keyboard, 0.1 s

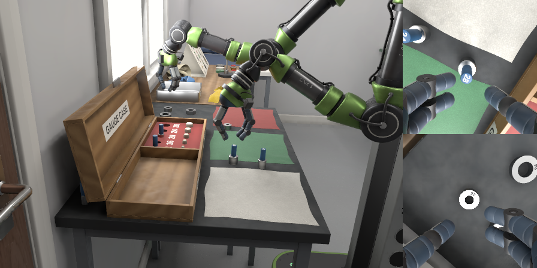R -129 356 1439, 0 100 -1, 78 -1 -63, 30, tips 0 -24 146, 12 23 147, -12 23 147. L 102 372 953, 0 100 0, -96 0 -29, 30, tips 0 24 145, 12 -23 147, -12 -23 147. Base. Camera 464, 1 36 93, 100 -3 0

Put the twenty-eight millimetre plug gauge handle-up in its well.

R> x1 L> f5
